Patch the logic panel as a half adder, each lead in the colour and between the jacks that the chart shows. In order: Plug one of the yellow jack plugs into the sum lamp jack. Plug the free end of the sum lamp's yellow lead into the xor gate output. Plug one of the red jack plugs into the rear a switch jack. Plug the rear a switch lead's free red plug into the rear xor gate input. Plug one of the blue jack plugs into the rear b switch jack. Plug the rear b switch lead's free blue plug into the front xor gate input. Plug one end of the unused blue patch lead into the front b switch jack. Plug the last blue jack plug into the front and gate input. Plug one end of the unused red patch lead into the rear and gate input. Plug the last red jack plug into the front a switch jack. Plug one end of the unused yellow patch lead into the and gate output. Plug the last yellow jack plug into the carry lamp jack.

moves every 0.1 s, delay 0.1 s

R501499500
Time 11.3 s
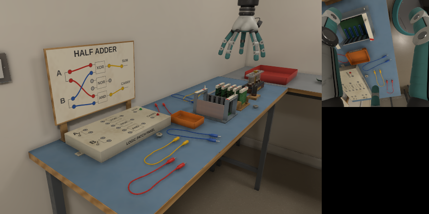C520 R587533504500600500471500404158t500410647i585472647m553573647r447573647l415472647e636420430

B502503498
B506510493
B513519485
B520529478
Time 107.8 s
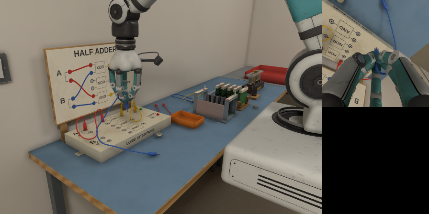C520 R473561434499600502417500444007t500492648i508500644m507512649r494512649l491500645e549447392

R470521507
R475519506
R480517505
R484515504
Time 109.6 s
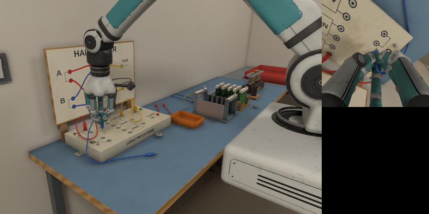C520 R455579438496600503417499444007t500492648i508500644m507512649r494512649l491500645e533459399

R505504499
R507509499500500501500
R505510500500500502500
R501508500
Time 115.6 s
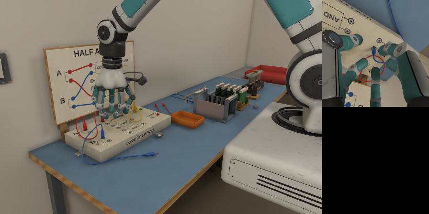C520 R468571434491600502410493458053t500453647i521493647m517523647r484523647l479493647e549447393

R552504484496518504500
R545510486496515503500
R534518489497511501500
R524524493498508501500
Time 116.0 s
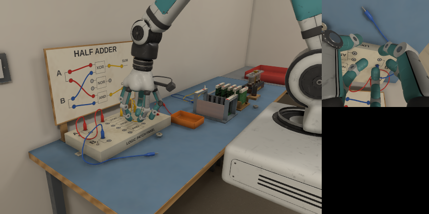C520 R489573427486599499403486482053t500453647i521493647m517523647r484523647l479493647e561442388

R513526496
R506525499499502500500
R502519500
R502512500
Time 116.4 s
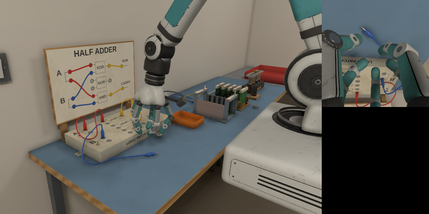C520 R493584425486599498402486488053t500453647i521493647m517523647r484523647l479493647e556444392

R501505500
hold
hold
hold
R501506500500498500500
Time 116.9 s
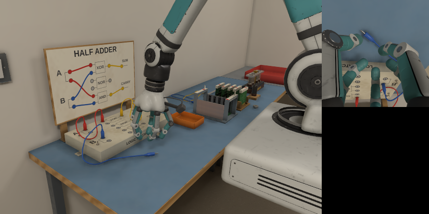C520 R493587425486599498402486488053t500453647i521493647m517523647r484523647l479493647e555445392

R500514500500495500500
R498524500500492500500
R497530500500491500500
R497528500500493500500
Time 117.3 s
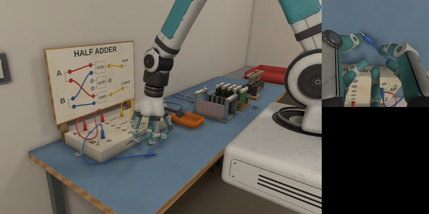C520 R492594425486599497403486480053t500453647i521493647m517523647r484523647l479493647e548449397

R498520499500495501500
R500511499
R501505500
R501502500t500501500
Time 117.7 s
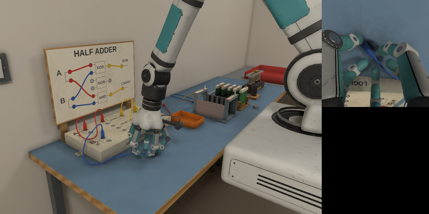C520 R491602425486599496405485474054t500453647i521493647m517523647r484523647l479493647e543452400

hold
Rt500502500
hold
Rt500502499i491503500l509503500
Rt500502499
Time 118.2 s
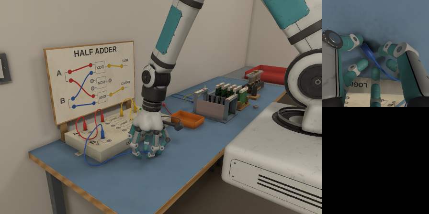C520 R491603425486599496405486474053t500453647i521493647m517523647r484523647l479493647e543452400

Ri491503500l509503500
Ri490504498l510503498
Rt500498501i492503498l508502498
Rt500497501
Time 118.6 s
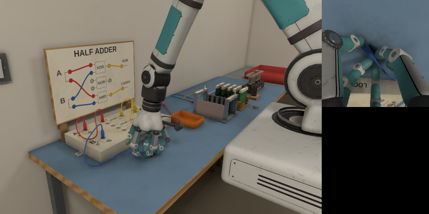C520 R491603425486599496405486474052t500455646i511497647m517523647r484523647l489497647e543453400

Rt500496502i493502497l508502497
Rt500496502i490502495l512503495
Ri487503492l513503494
Rt500499500i484503490l515503492
